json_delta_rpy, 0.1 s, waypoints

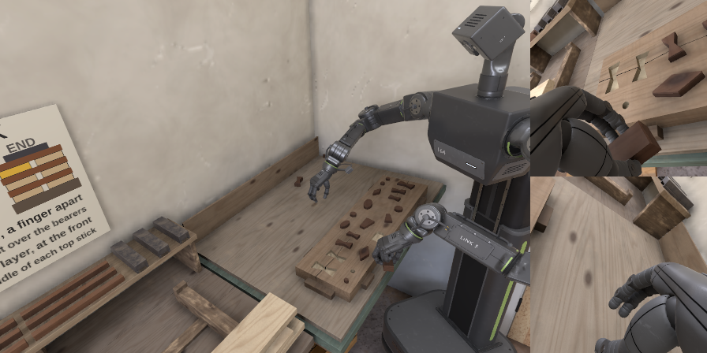R 450 -307 123, 2 0 -100, 99 11 3, 31, tips 13 18 104, 20 62 105, 5 62 105, -9 34 55, -18 33 50. L 409 88 116, 1 1 -100, -90 44 0, 23, tips 13 -21 105, 20 -56 105, 5 -57 105, -8 -36 47, -18 -35 43. Base. Camera 884 708 837, -18 -86 -47, -96 27 -11

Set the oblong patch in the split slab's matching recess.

{"right": {"position": {"x": -10.5, "y": -111.3, "z": -20.0}, "rotation": {"roll": 0.0, "pitch": 0.6, "yaw": -13.5}, "grip": 0.44, "thumb": {"thumb_x": -0.8, "thumb_y": -2.8, "thumb_z": 0.1}, "index": {"index_x": 0.0, "index_y": 1.8, "index_z": 0.1}, "middle": {"middle_x": 0.0, "middle_y": 0.8, "middle_z": 0.3}, "ring": {"ring_x": -0.2, "ring_y": 0.0, "ring_z": 0.5}, "little": {"little_x": 0.2, "little_y": 0.3, "little_z": 0.3}}, "left": {"position": {"x": -31.3, "y": -74.3, "z": -10.0}, "rotation": {"roll": 0.1, "pitch": 0.4, "yaw": -14.6}, "grip": 0.11, "thumb": {"thumb_x": 0.9, "thumb_y": -16.1, "thumb_z": -4.0}, "index": {"index_x": -1.2, "index_y": 8.6, "index_z": -1.7}, "middle": {"middle_x": -0.3, "middle_y": 5.9, "middle_z": -2.1}, "ring": {"ring_x": -0.4, "ring_y": 1.5, "ring_z": 0.5}, "little": {"little_x": 0.3, "little_y": 0.0, "little_z": 0.1}}, "base": {"forward": 0.0, "left": -0.2, "turn_left": 0.0}}
